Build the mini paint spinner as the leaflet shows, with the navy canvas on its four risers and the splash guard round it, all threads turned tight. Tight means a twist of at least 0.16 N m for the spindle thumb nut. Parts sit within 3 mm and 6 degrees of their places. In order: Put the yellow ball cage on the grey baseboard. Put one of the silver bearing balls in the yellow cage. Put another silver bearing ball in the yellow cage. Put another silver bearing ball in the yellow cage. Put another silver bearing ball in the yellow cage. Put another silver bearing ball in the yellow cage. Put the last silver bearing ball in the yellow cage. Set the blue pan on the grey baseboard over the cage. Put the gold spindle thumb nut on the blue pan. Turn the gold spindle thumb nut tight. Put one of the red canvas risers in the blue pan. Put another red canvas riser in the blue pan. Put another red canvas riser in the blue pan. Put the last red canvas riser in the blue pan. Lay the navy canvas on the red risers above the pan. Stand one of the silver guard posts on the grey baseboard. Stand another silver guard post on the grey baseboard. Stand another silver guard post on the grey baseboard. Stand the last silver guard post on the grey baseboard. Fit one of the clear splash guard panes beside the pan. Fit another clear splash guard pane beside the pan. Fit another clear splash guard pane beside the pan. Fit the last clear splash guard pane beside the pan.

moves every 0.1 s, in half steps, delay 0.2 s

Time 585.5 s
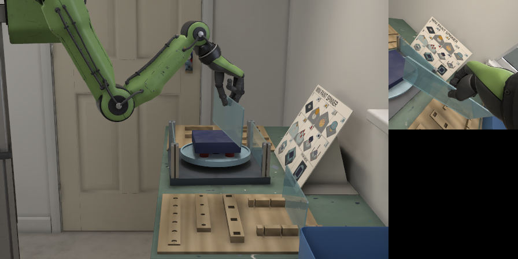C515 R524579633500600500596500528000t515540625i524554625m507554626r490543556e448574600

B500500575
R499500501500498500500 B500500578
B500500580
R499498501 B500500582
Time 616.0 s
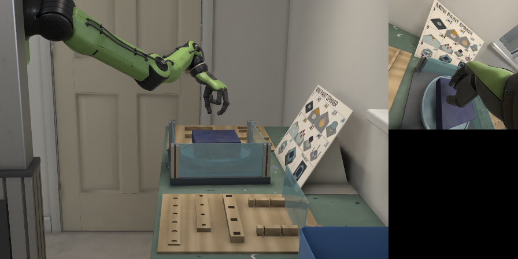C515 R519605709497600491590499456024t515527624i524566625m507566625r490540566e467563656

B457500499
B461500499
B467500500
B473500500
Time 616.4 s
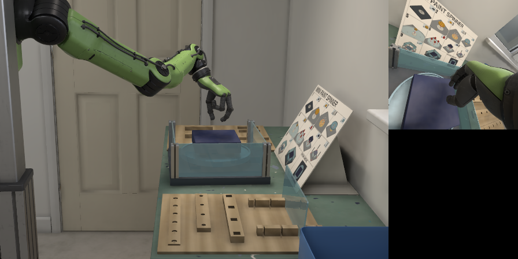C515 R520605690497600491590499456024t515527624i524566625m507566625r490540566e469563635

B479500500
B484500500
B491500500
B497500499
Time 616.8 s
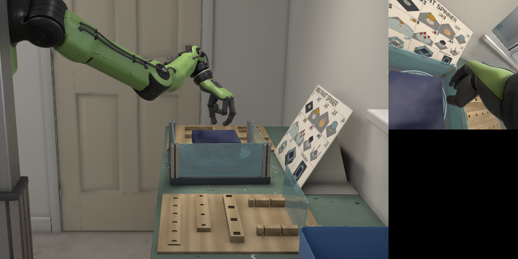C515 R522605675497600491590499456024t515527624i524566625m507566625r490540566e470563622

B500500494
B500500484
B500500471
R503498495 B500500460
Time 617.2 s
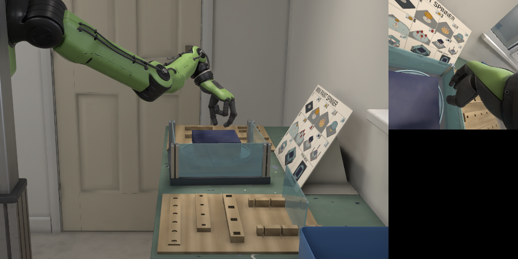C515 R522605672497600491590499456024t515527624i524566625m507566625r490540566e471563619

B500500451
R501500499 B500500443
B500500435
B500500429
